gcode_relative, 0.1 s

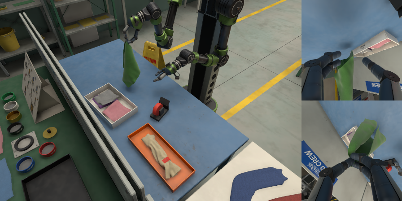R 623 -69 364, 60 0 -80, -73 41 -55, 0, tips 0 -2 142, 12 6 145, -12 7 145. L 542 118 147, 56 -52 -64, 79 58 21, 51, tips 0 35 145, 12 -33 146, -12 -33 146. Base. Camera 1140 888 944, -40 -57 -72, -80 60 -3

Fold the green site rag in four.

T1 G91 G1 X3.6 Y2.1 Z0.4 A0.9 B-0.1 C-2.8 S0.0
T2 G91 G1 X0.6 Y-1.5 Z-0.7 A-1.5 B-0.1 C1.5 S50.8
